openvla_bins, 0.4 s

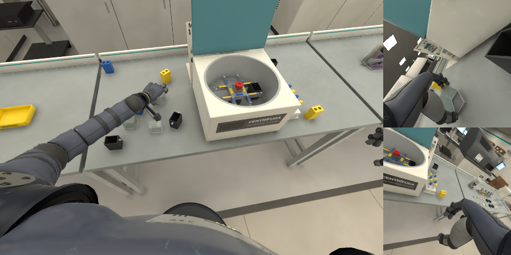R 479 62 419, 0 53 85, 36 -79 50, 43, tips 15 18 125, 24 76 125, 7 76 125, -10 40 66, -21 39 60. L -164 -157 836, -5 3 100, -60 80 -5, 65, tips 14 -6 124, 24 -87 125, 6 -84 125, -10 -43 56, -22 -42 51. Base. Camera 665, 0 -53 -85

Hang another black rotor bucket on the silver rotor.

128 128 128 128 128 128 115 128 128 128 128 128 128 128 128 128 128 128 128 128 128 128 129 124 105 128 128 128 213 129 132 128 127 124 128 128 121 128 128 130 135 128 129 133 128 128 128
